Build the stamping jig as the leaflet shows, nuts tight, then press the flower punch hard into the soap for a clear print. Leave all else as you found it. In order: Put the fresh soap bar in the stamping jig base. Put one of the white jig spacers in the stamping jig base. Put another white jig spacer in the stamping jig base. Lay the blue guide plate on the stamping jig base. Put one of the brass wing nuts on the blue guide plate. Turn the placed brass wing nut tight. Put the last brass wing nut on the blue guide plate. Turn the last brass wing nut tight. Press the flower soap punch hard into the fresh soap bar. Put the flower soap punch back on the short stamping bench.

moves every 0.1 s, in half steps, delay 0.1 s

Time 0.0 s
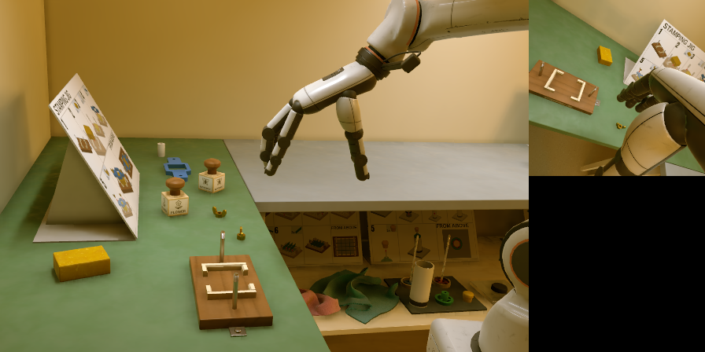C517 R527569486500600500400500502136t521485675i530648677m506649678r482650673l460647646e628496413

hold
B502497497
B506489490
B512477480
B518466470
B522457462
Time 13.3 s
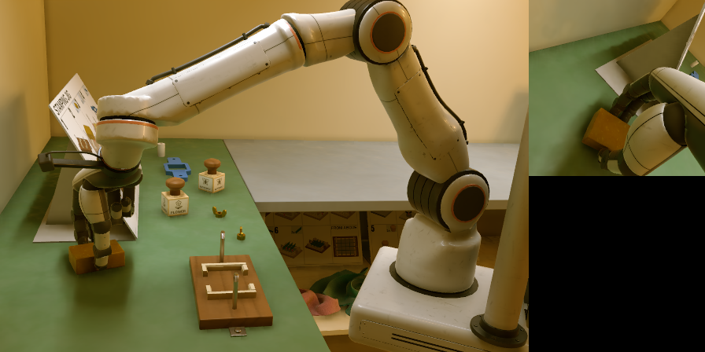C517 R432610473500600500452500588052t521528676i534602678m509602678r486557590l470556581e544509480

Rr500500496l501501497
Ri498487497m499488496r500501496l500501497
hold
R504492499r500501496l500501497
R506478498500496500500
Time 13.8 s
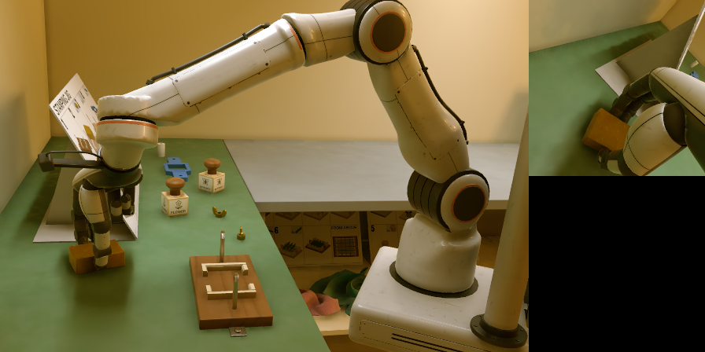C517 R432609473500600500452500588052t521528676i534601678m509602678r486558584l470558576e544509480

R514470492500488500500r499501497l500501497
R528474480500480500500
R543480470500472500500r499502498l500501498
R552482466500466500500
R560482467499464498500
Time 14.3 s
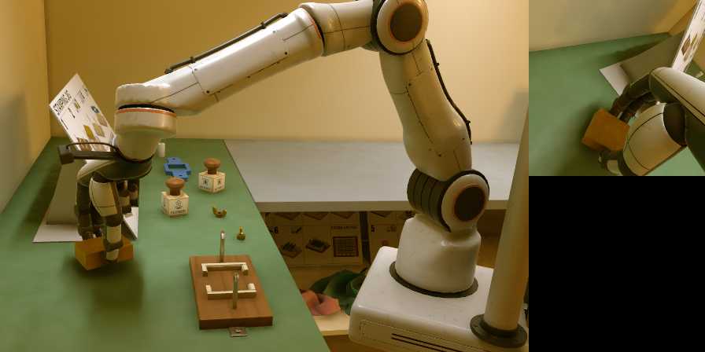C517 R438605468500600500440500580052t521528676i534601678m509602678r486559580l469559573e552504482

R564482470497464500500
R565480471498462501500
R565480474500462500500
R566480476499464498500
R565478478499464498500
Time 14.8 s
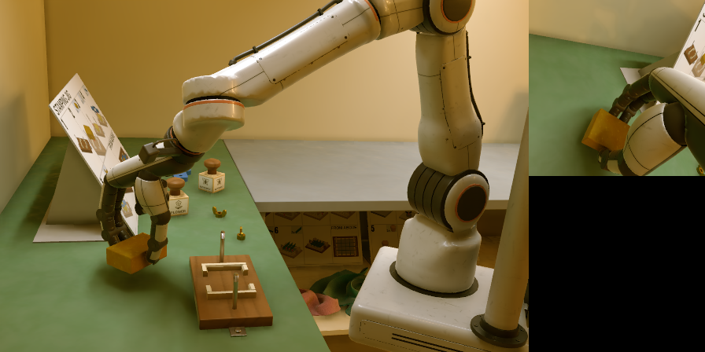C517 R454600460499600501415499553052t521528676i534601678m509602678r486560580l469560572e571495488

R566476483499462498500
R567478484499464498500r500502499
R568478486499464498500
R568478489498462497500
R569482490498462497500
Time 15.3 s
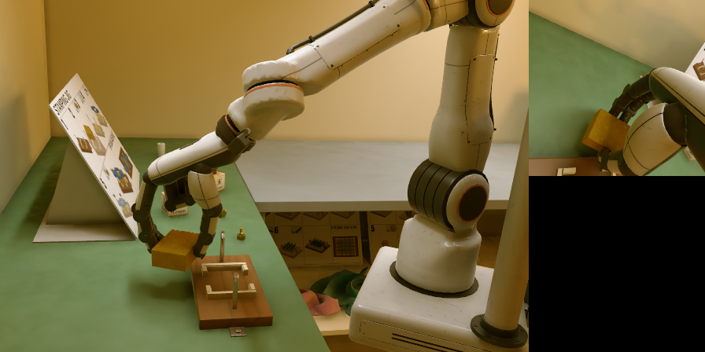C517 R472595455499600501402499521052t521528676i534601678m509602678r486561579l469560572e591492498

R569488493499464498500
R562498498499466498500
R547510501498470497500
R531520503498478497500
R514522502498486497500
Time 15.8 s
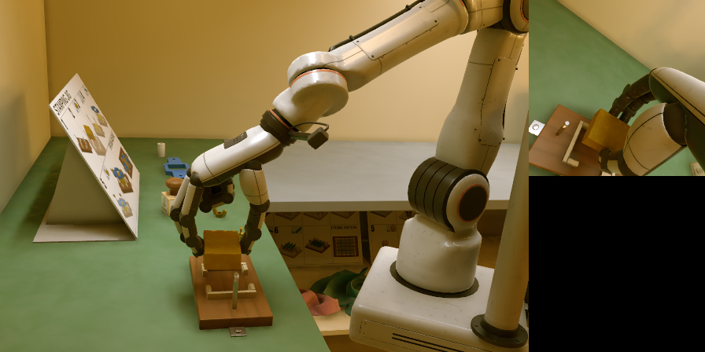C517 R489594453499600500401499487052t521528676i534601678m509602678r486561579l469560572e608494507

R504516502499492498500
R501506502499496498500
R501498502
hold
hold
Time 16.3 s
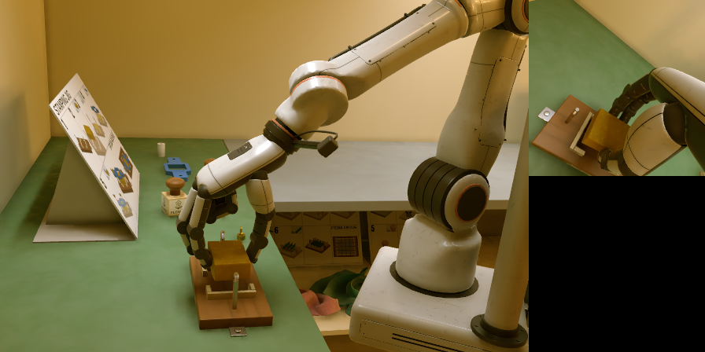C517 R491598453500600500402500479052t521528676i534601678m509602678r486561579l469560572e609494506

hold
hold
R500498503t503526495
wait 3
R501502502
R501506502498502501500
